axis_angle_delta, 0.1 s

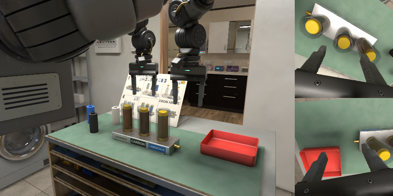R 505 -215 235, 1 1 -100, -35 94 0, 72. L 519 3 235, 0 0 -100, -45 89 0, 72. Base. Camera -55 -561 402, 71 67 -23, 69 -73 -1

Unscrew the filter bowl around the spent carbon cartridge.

right position: 0.0 0.0 0.0; rotation: 0.79 -0.29 0.55 0.1
left position: 0.0 0.0 -0.7; rotation: -0.13 0.15 0.98 0.3
base: 0.0 0.0 0.0
